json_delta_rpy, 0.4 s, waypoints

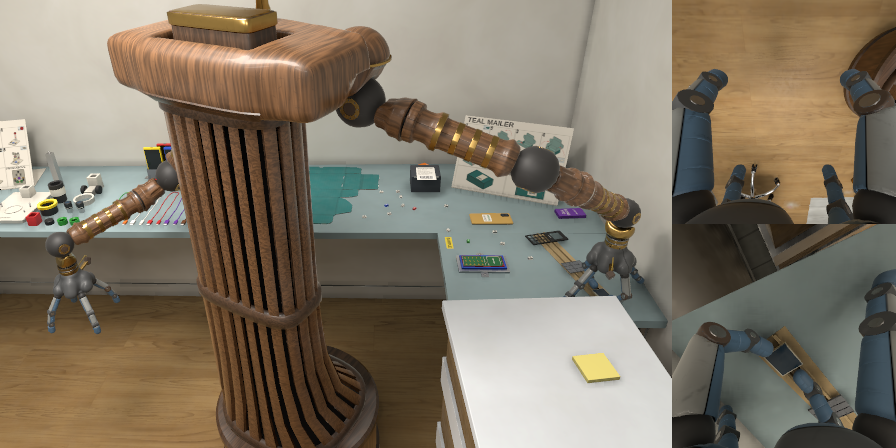R 458 -854 792, 0 0 -100, 62 79 0, 47, tips 0 -33 164, 140 0 162, 0 33 164, -140 0 163. L -334 621 663, 0 0 -100, 96 -27 0, 195, tips 0 110 179, 110 0 179, 0 -110 179, -110 0 179. Base. Camera -1053 -931 1866, 70 48 -52, 54 -84 -4

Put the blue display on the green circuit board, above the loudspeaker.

{"right": {"position": {"x": -0.1, "y": -0.3, "z": 0.1}, "grip": 0.22, "thumb": {"thumb_x": 0.0, "thumb_y": 0.7, "thumb_z": -0.9}, "index": {"index_x": 5.1, "index_y": 0.0, "index_z": -4.5}, "middle": {"middle_x": 0.0, "middle_y": -3.9, "middle_z": -1.4}, "ring": {"ring_x": -5.0, "ring_y": 0.0, "ring_z": -5.2}}, "left": {"position": {"x": 0.0, "y": -0.2, "z": 0.1}, "rotation": {"roll": 0.0, "pitch": 0.1, "yaw": 0.0}}}
